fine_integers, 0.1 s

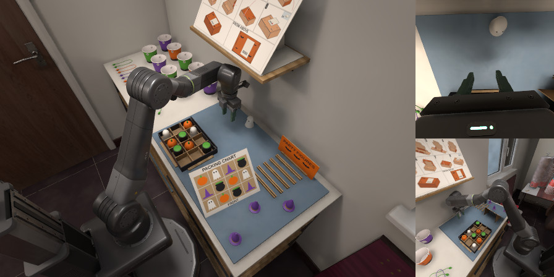R 653 162 110, 0 0 -100, 6 -100 0, 50. Base. Camera 184 -447 883, 31 55 -78, 84 -54 -4
65259,16237,11024,-31399,-932,36,5024,0,0,0

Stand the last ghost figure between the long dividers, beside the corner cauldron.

70302,14433,10967,-31419,-499,-5,5024,2,2,-1
